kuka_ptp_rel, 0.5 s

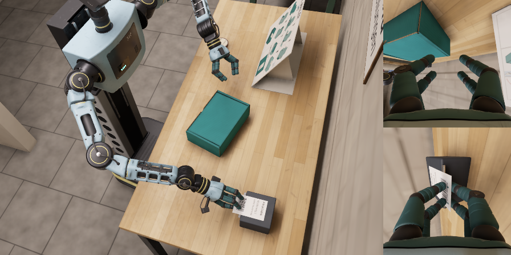R joints 57 45 -71 68 40 -20 -145, 727 -305 878, 85 13 -50, -50 -8 -86, 1, tips 19 -9 131, 19 8 132, -19 8 132, -19 -9 132. L joints 60 81 -76 133 50 -38 -55, 479 190 951, 63 -41 -66, 53 85 -1, 44, tips 18 30 131, 19 -30 131, -19 -30 131, -19 30 131. Torso joints 688. Base. Camera 894 -734 2119, -32 44 -84, 89 45 -10

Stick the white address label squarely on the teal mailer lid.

R: PTP_REL {A1 -0.07, A2 -0.14, A3 0.08, A4 -0.24, A5 -0.22, A6 0.23, A7 0.06}
R: GRIP(0.1)
R: SET_thumb({thumb_x 0.0, thumb_y 10.6, thumb_z -5.6})
R: SET_index({index_x 0.0, index_y -15.7, index_z -9.1})
R: SET_middle({middle_x 0.0, middle_y -15.5, middle_z -8.8})
R: SET_ring({ring_x 0.0, ring_y 16.7, ring_z -9.5})
L: GRIP(43.8)
